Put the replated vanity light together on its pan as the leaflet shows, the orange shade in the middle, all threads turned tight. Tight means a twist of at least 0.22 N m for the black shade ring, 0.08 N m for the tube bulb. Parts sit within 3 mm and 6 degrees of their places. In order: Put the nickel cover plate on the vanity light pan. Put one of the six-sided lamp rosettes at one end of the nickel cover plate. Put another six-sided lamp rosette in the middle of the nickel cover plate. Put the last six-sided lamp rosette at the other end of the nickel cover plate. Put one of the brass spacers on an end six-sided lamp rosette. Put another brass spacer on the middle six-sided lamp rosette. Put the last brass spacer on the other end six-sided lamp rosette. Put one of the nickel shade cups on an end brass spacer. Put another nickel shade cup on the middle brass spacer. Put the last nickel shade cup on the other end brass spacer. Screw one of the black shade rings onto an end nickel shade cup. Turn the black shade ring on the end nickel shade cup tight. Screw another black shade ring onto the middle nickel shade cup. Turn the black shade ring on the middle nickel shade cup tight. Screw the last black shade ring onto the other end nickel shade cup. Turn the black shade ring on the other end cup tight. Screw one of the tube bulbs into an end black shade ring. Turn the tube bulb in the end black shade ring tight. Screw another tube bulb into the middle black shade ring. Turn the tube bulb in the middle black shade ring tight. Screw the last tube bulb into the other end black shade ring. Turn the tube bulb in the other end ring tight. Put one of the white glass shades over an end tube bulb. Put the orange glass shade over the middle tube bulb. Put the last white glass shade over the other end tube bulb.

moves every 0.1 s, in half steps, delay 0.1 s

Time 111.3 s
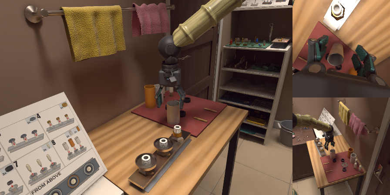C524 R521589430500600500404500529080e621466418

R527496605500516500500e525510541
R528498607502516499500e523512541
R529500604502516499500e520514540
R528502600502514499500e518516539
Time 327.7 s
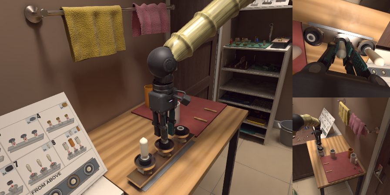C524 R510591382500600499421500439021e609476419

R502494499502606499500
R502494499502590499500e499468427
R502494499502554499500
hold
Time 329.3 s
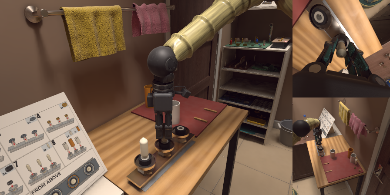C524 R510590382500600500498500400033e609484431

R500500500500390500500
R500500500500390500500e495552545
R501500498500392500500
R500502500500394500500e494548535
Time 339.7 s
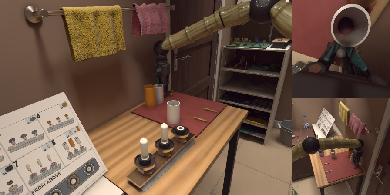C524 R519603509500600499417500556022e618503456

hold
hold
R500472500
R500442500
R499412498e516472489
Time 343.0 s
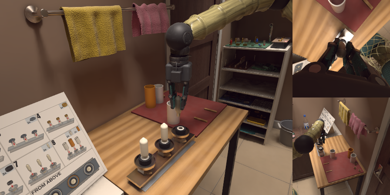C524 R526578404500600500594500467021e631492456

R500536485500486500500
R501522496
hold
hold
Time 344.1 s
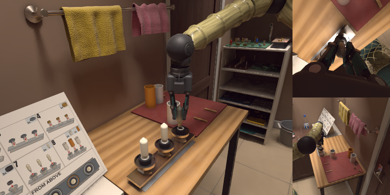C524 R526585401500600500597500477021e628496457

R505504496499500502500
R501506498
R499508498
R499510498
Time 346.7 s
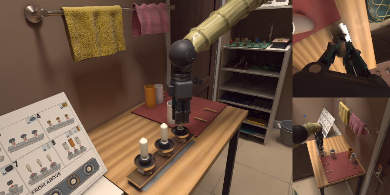C524 R526589400499600501502501400021e627481443

R499502496500616500500
R499502496500618500500e488450420
R499502496500618500500
R499502496500616500500e486456410
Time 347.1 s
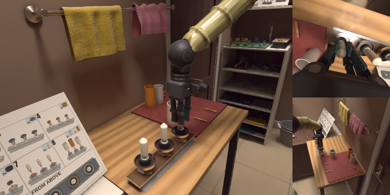C524 R526589400500600501423500436021e625469427

R497502497500618500500
R497502497500618500500e481464401
R497500497502616499500e481470401
R497500497502600499500
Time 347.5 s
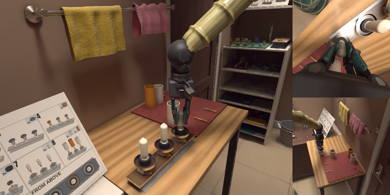C524 R526590400500600499402501520021e622460407

R498500499502576499500
R498500499502546499500
R498500499500518500500
R498500499500504500500
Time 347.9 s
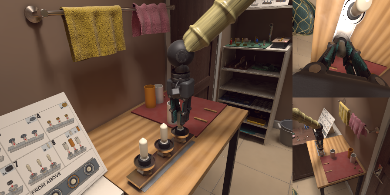C524 R526590400501600500422501563021e619457392

hold
R499500498
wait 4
R500500500
hold
hold
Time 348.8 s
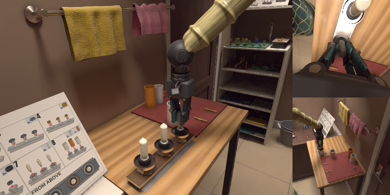C524 R526590400501600500423501563021e619457391

hold
R499500498500466500511
R499500498500428500500
R499500498500404500500e515518583
R499502498500390500500
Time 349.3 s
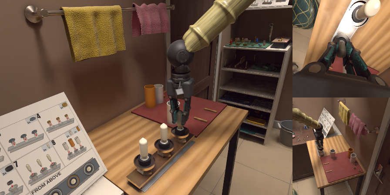C524 R526590400501600500409501541021e620458397

R499502498498384501500e518534603
R500502500498384501500
R500502500498384501500e515548600
R500500500500382500500
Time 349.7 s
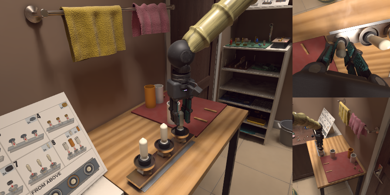C524 R526590400500600501410500457033e624464417

R500500500500384500500e510554589
R500500500499386498500
R500500500499388498500e505558574
R500500500498388499500
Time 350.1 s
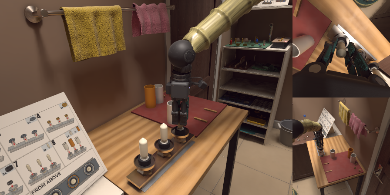C524 R526589400499600501477501403033e626476437

R500500500499388498500
R500500500500390500500e501552552
R499500498500390500500
R500502500500390500500e499554544
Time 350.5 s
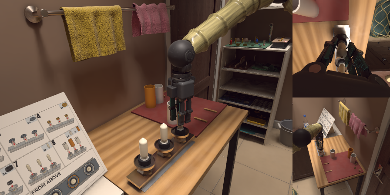C524 R526589400500600500558500419033e627488450

R499502498500390500500
R499502498500392500500e498548534
R499500498500394500500
R500500500500396500500e496544528
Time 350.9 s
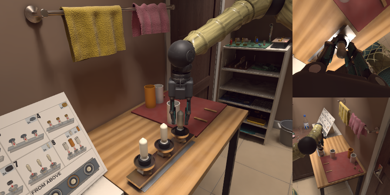C524 R526589400499600500599501489033e627498458

R500500500500396500500
R500502500499394498500e497542524
R499500498500394500500
R499500498500394500500e495538518
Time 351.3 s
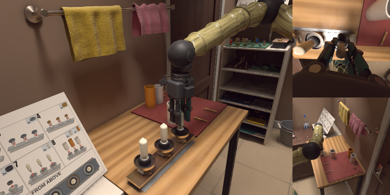C524 R526589400500600500576500564033e626508464

R500500500502394499500
R500502500500404500500e496534514
R499500498500418500480
R500500500500450500500
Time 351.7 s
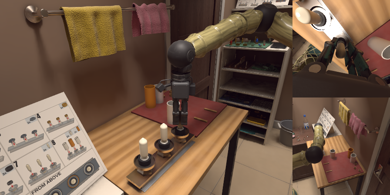C524 R526589400500600500509500600033e625515467

R501500498500482500500
hold
hold
hold
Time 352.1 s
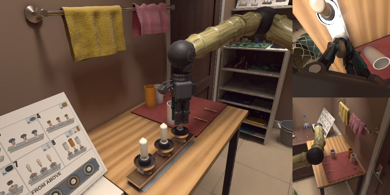C524 R526589400499600500486500599022e625517468

R500500500500542500500e499494498
R500500500500586500500
R500500500500602500500e502468485
R499500498500604500500
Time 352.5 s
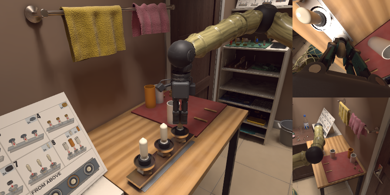C524 R526589400499600500528500596021e625514467

R499500498500606500500e503466482
R501500498500606500500
R499500498500606500500e504462480
R499500498500606500500
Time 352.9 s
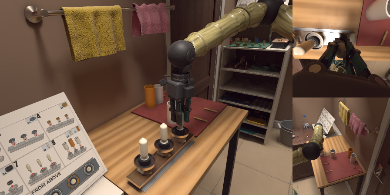C524 R526589400499600500588501547021e626507463

R499500498500606500500e503458474
R499500498500606500500
R499500498500608500500e501456468
R499500498502608499500
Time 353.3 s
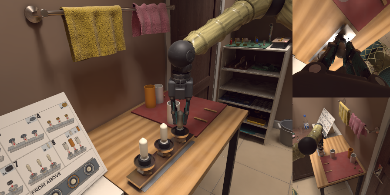C524 R526590400499600499595501467021e627497457

R499498498500610500500e500452458
R499498498500610500500
R499498498500610500500e498448451
R499498498500612500500
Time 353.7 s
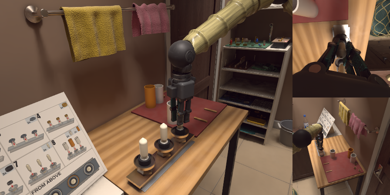C524 R526590400499600500539500408021e627487449

R499498498499616498500e496446439
R501498498499616498500
R501498498500616500500e495446426
R501498498502616499500
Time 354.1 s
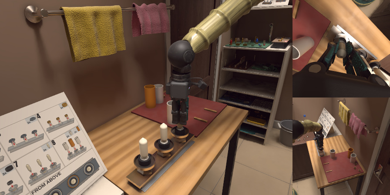C524 R526590400499600499453499412021e626475435

R501496498500616500500e490452417
R501496498500616500500
R500496500499614498500e486460406
R499496498501608498500e485466408
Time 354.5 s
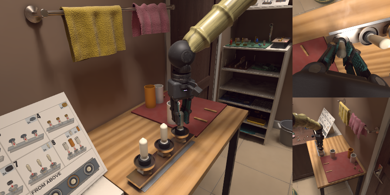C524 R526590400499600499402499481021e624464417

R501496498502596499500
R500496500502558499500
hold
R500496500502502499500
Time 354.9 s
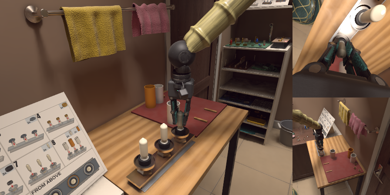C524 R526590400499600500407500537021e622458401

hold
hold
hold
hold
R500494500
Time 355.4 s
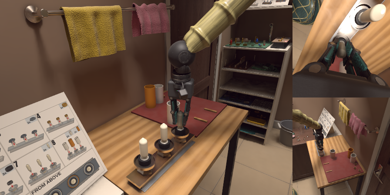C524 R526590400499600500407500537021e621458400

R500492500
R500492500500500500500
hold
hold
R502498499
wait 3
R501496498500458500511
